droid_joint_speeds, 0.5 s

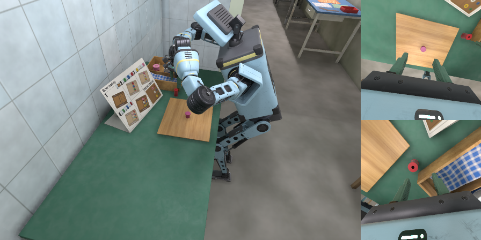R joints 130 12 -100 94 101 -82 16, 477 5 114, -1 1 -100, 90 -43 -2, 56. L joints 140 62 -77 122 115 -111 66, 382 286 283, 0 1 -100, 1 -100 -1, 65. Torso joints 371. Base. Camera 187 1241 912, 14 -72 -68, -97 -22 3

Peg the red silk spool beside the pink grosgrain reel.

[-0.01, -0.12, 0.02, -0.04, 0.00, 0.00, -0.08, 0.47, 0.00, 0.00, 0.00, 0.00, 0.00, 0.00, 0.00, 0.41, 0.000, 0.000, 0.000, 0.000]
